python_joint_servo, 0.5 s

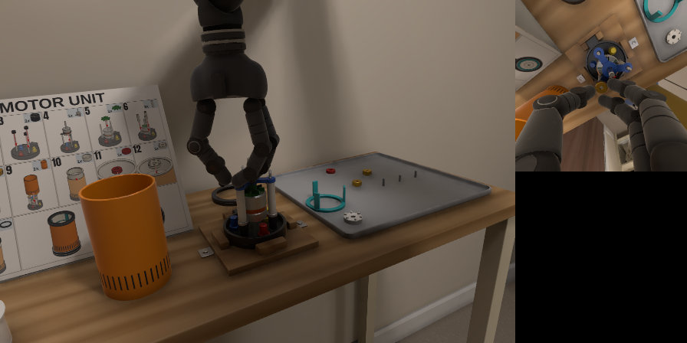R joints 97 18 -120 123 -64 -9 -21, 539 -14 137, 0 -1 -100, -85 -53 1, 11, tips 0 -21 175, 15 19 178, -15 5 174. Torso joints 900. Base. Camera 163 308 307, 68 -66 -32, -71 -70 -7
arm.servo_j([1.688, 0.320, -2.086, 2.145, -1.115, -0.156, -0.373])
arm.gripper.move(0.011)
arm.move_thumb(0.000, -0.021, 0.175)
arm.move_index(0.015, 0.019, 0.178)
arm.move_middle(-0.015, 0.005, 0.174)
torso.move(0.900)
base.move(0.000, 0.000, 0.000)

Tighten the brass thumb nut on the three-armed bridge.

arm.servo_j([1.674, 0.328, -2.069, 2.140, -1.130, -0.159, -0.168])
arm.gripper.move(0.000)
arm.move_thumb(0.000, 0.010, 0.161)
arm.move_index(0.015, -0.007, 0.167)
arm.move_middle(-0.015, -0.012, 0.166)
